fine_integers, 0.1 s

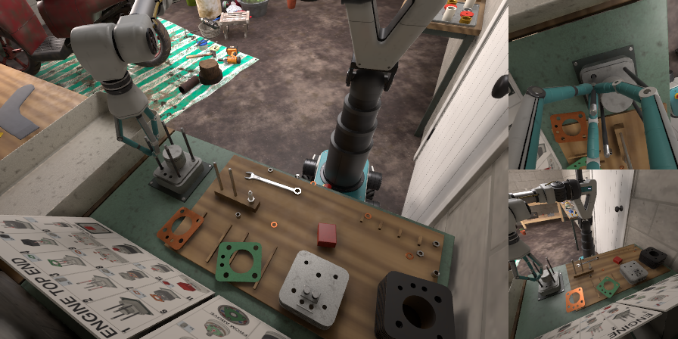R 464 -522 124, 1 0 -100, -56 83 0, 2, tips 0 -7 198, 7 4 197, -6 3 197. Base. Camera 846 -64 662, -57 -25 -78, -32 94 -7
46448,-52243,12428,-9236,29945,-38,197,0,-739,19823,695,404,19702,-593,318,19706,0,0,0

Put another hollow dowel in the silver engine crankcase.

46337,-52193,9707,-9264,30009,51,0,0,-239,19723,95,4,19602,7,18,19606,7,-8,0
